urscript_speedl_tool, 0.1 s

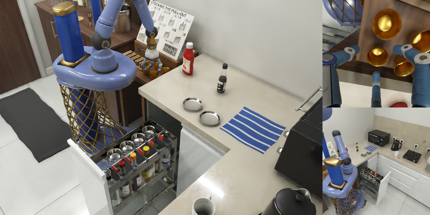R -54 993 1571, 0 100 0, 87 0 49, 74, tips 0 -45 147, 39 23 147, -39 22 147. Base. Camera 1480, 0 65 76, 100 -1 0

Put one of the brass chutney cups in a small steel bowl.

speedl(in_tool([-0.039, 0.033, 0.053, 0.00, 0.00, 0.00]), a=5)
rq_move(122)
set_thumb([0.000, 0.000, 0.000])
set_index([0.000, 0.000, 0.000])
set_middle([0.000, 0.000, 0.000])
set_base([0.000, 0.000, 0.00])
